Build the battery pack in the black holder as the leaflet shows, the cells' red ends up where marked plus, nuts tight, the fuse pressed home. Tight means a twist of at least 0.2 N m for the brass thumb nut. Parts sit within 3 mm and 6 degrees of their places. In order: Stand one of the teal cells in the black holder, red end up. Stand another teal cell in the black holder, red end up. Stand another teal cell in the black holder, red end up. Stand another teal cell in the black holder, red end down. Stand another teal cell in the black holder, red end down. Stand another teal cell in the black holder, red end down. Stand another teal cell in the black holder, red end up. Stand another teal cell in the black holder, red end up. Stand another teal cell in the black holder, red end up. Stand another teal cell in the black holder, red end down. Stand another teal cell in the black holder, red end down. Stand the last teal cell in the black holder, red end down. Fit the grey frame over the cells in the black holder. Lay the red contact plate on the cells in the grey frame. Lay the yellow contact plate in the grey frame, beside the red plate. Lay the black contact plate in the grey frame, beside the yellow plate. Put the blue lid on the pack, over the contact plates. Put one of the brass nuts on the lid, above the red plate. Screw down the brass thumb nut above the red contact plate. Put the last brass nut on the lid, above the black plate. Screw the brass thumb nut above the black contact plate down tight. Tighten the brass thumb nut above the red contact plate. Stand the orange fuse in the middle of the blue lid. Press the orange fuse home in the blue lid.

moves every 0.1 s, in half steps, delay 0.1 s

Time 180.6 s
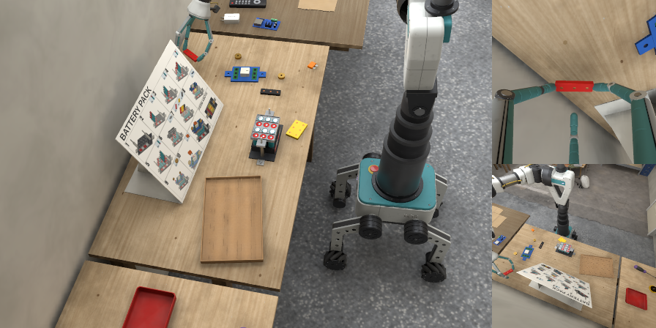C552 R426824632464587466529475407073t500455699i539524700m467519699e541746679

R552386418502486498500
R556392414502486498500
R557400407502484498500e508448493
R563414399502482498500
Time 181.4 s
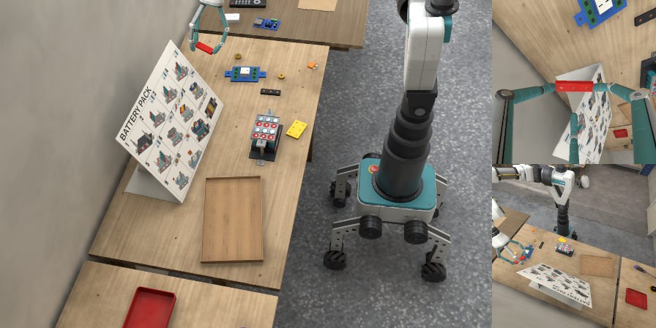C552 R445794602471588462544477413073t500455699i539524700m467519699e544729678

R577490376500478500500e488480475
R577496376500478500500
R577500376500478500500
R577502376500478498500
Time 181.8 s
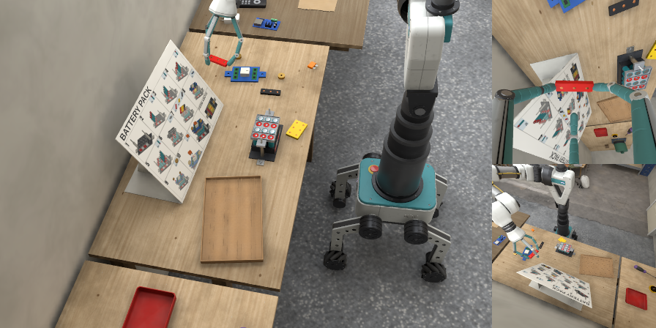C552 R457792582476588459554477419073t500455699i539524700m467519699e542725674

R577506376498478498500e475492458
R577516378498480498500
R575528380498480500500
R573542382498480500500
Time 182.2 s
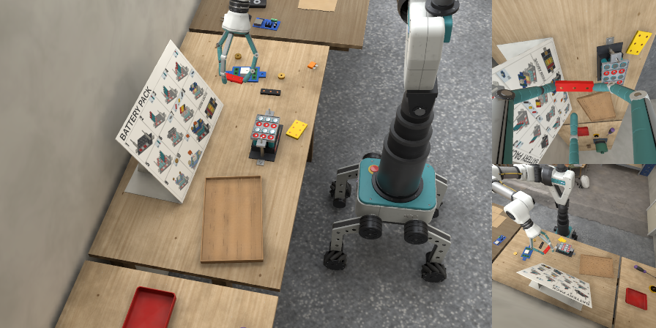C552 R470793562482588456563476426073t500455699i539524700m467519699e538723667

R571554384498480500500e466518448
R570564388498480500500
R568568393498482500500
R561570405496484500500
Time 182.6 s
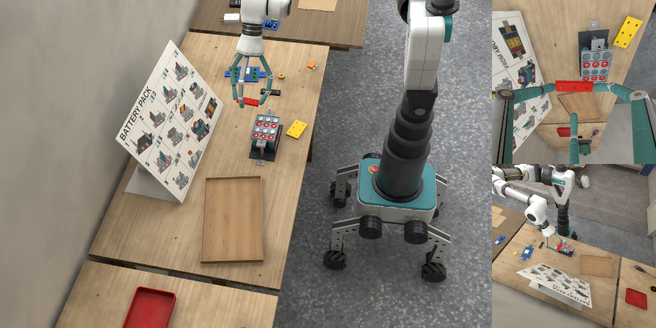C552 R481801543487588454571476434073t500455699i539524700m467519699e532725658

R550568420496486500500
R534564447e479534467
R520556470
R509538487
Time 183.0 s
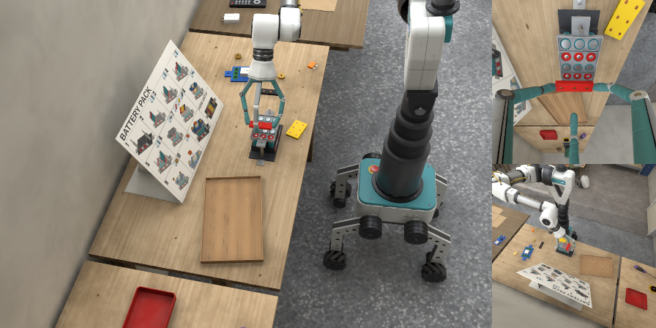C552 R490813530491587452576475440073t500455699i539524700m467519699e527731649

R504520496
hold
hold
hold
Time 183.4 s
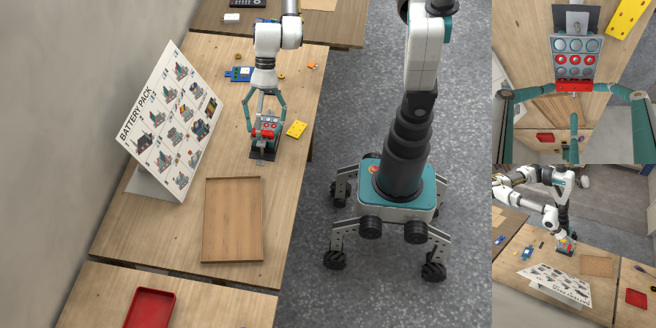C552 R491818528491587451576475441073t500455699i539524700m467519699e526733648

hold
hold
hold
hold
R500500498
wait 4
R504500496
R504504496502500500500
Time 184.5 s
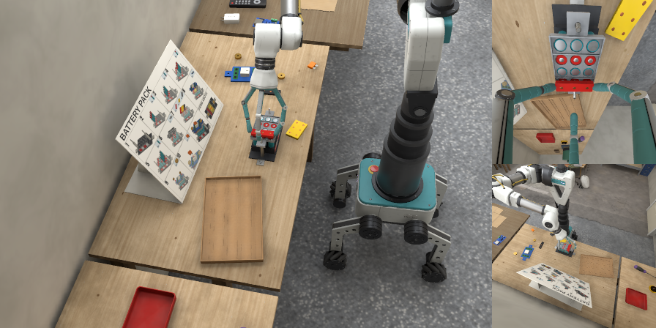C552 R491818528491587451576475441073t500455699i539524700m467519699e526734648

R504506496
R502508498
R502510498
R502510498
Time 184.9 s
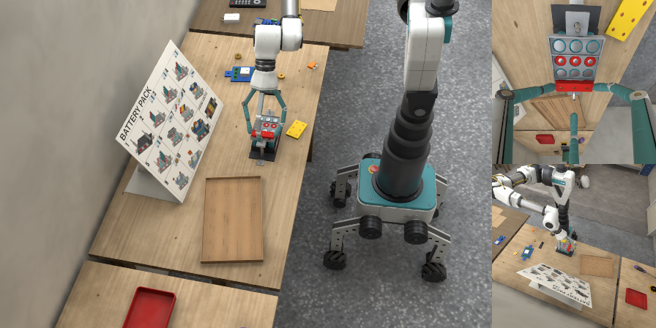C552 R491819528491587452576475441073t500455699i539524700m467519699e526734648

R502508498
hold
R502498498
hold
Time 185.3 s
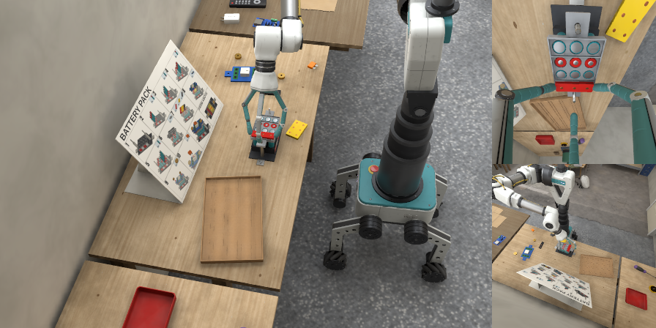C552 R491820528491587452576475441073t500455699i539524699m467519699e526735647

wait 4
Rt500505500i496493499
Rt500502500i498497500
Rt500499500i500501500
Ri501501500m499501500
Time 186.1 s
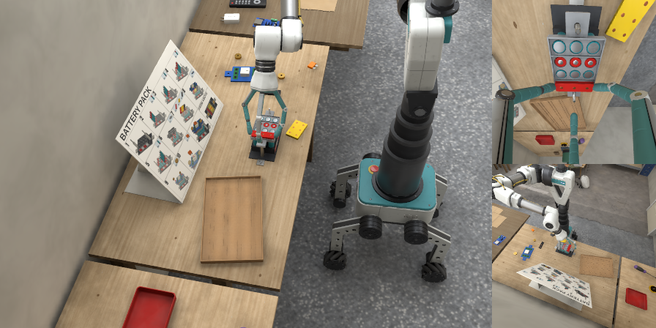C552 R491820528491587452576475441074t500454699i539524700m467519699e526735647

Rt500498500i502501500m498501500
Rt500498500i502500500m497502500
Rt500495500i504501500m495503500
Rt500492500i507503500m488507500
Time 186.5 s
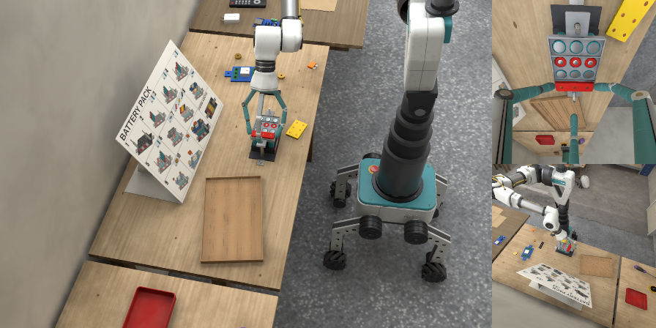C552 R491820528491587452576475441079t500452699i541526699m465520699e526735647

Rt500495500i506502500
Ri502500500m493504501
hold
hold
R502476498
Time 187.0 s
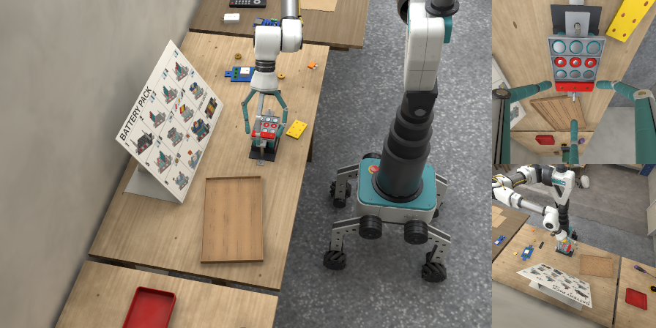C552 R491820528491587452576475441096t500446699i547527700m453527700e526735647

R504454500502506498500
R517444507510528493500t500505500i494496500m506496500
R529452518517554487500t500502500i499499500m501499500
R544468527521580482500t500506500i493496500m507496500e516416471
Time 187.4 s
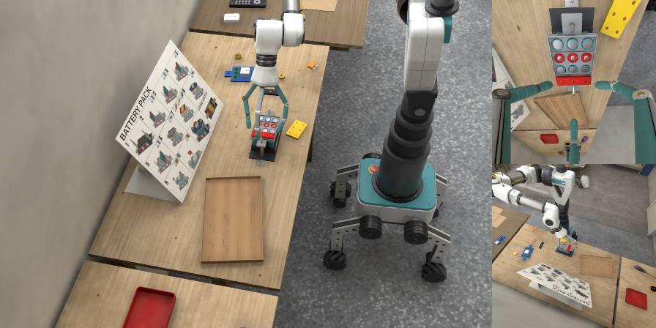C552 R491815529490588453573475437092t500447699i545526700m455526700e527731648

R551482534523598482500t500499500i502501500m498501500
R555492540523608486500t500498500
R557496542521614492500e515426439
R557500542518618499500e517428431
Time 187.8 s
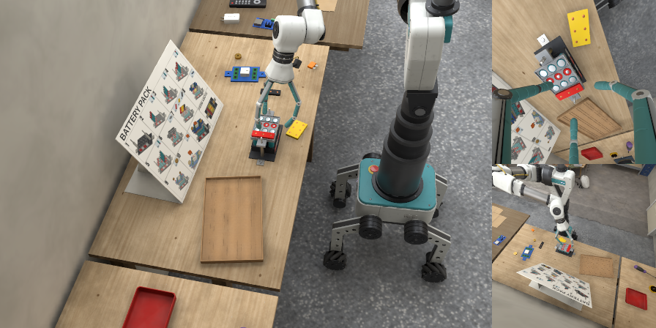C552 R499812536479595475525480405090t500448699i544526700m456525700e529718642

R557506540515618507500
R557520540511618515500
R557540540508616521500
R553560540504608528500
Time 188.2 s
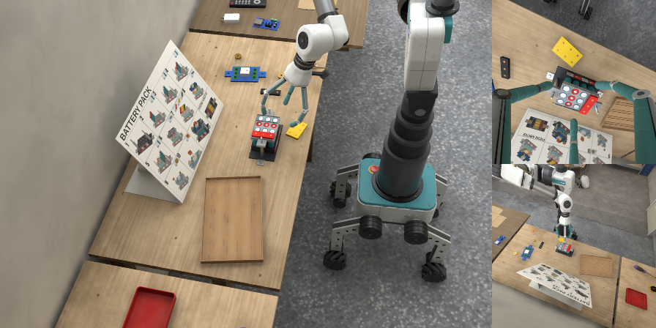C552 R508814545467594501461488409091t500448699i545526700m455526700e532707629

R549572536502598530500e494512392
R540570529500578528500e493520404
R530556520498558524500
R517536511499534516500
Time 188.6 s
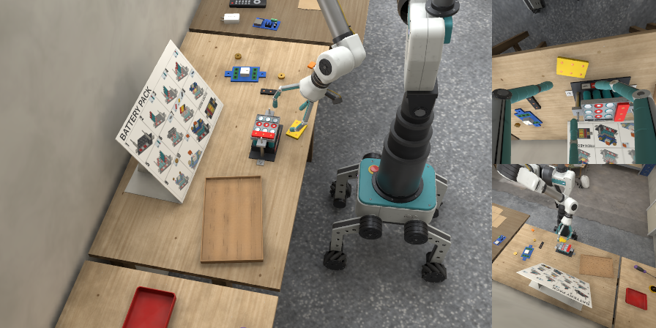C552 R514824552459588522423479439091t500448699i545526700m455526700e531708612

R510518505499518508500
hold
hold
hold
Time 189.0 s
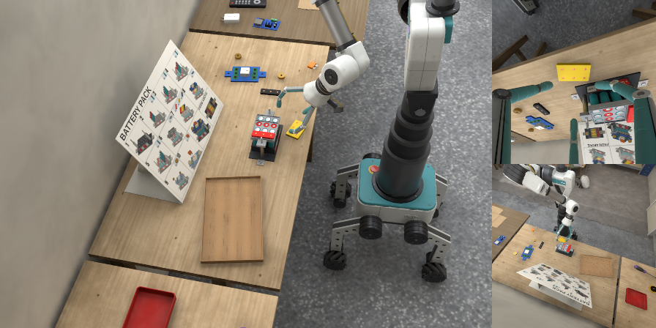C552 R516828554457586526418475448091t500448699i545526700m455526700e530710606

hold
R502514500
R502528500
R502540500
R502540498
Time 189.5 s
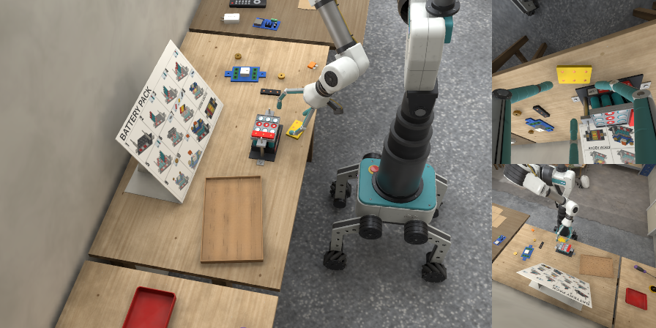C552 R516830554457586526418475449091t500448699i545526700m455526700e530711606

R502538498
R502532498e484540501
R502522498e486528507
Re490522507
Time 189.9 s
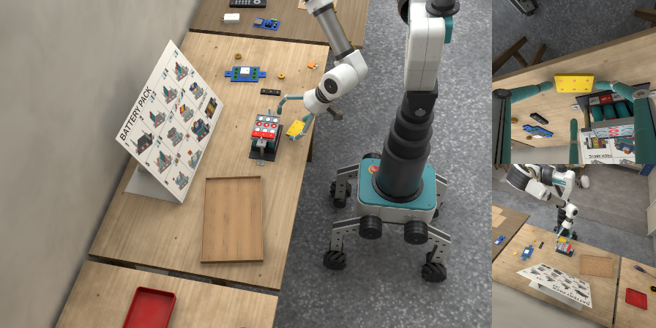C552 R516837554457586526418475448091t500448699i545526700m455526700e528716604

hold
Rt500503500i498499500m502499500
Rt500508500i493496500m507496500
Rt500502500i498499500m502499500
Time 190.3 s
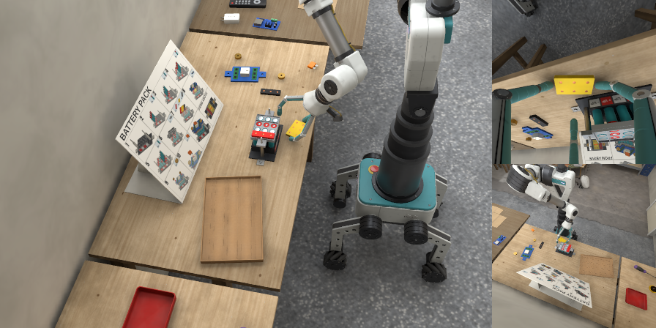C552 R516837554457586526418475449089t500450699i544526699m456525700e527718605

Rt500506499i493495499m507496499
Ri493495499m506497499
Rt500506499m507496499
Rt500506500i493494500m504498500
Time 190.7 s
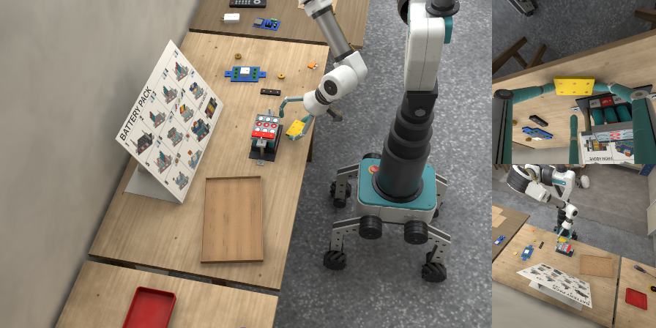C552 R516838554457586526418475449076t500454699i539524699m464521699e527718605

hold
hold
hold
R500474498500498498500
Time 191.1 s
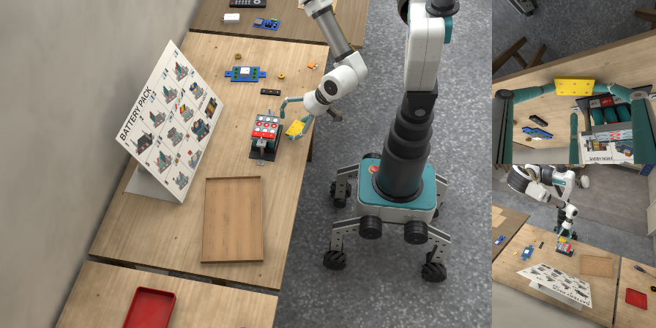C552 R516838554457586526418475448073t500455699i538525700m467519699e527718605

R498446498500494496500
R489414493501476490500
R479396488500452480500i495492499
R467388482500424472500e525442616
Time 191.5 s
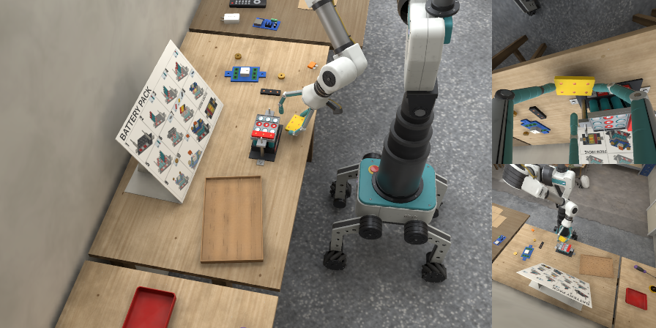C552 R515831554458587524420477445073t500455699i538525700m467519699e528714609

R454390479498400470500
R448416474494382474500
R446448472492372479500
R444476472489370489500e501548618
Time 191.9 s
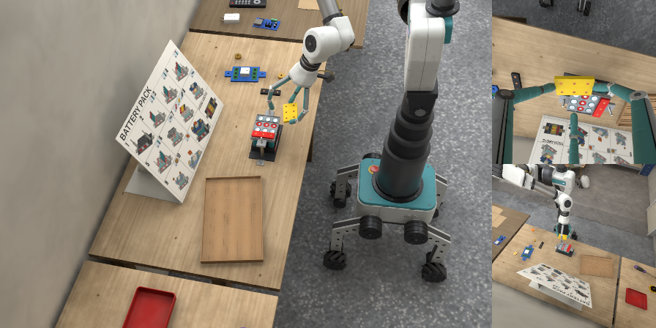C552 R509815549466594504452486413073t500455699i539524700m467519699e532707629

R442490472484372497500e500560604
R446496472481374507500
R446498472477378516500
R450502476475390520500
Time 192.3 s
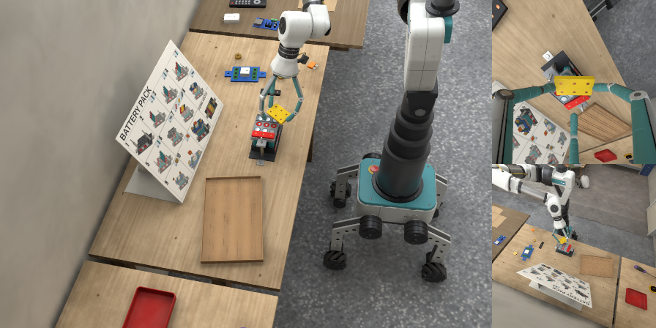C552 R500812542480594472529479407073t500455699i539524700m467519699e532716647

R456508477476404524500
R469522484481430519500e497564538
R481536489487458515500e496550520
R493536492
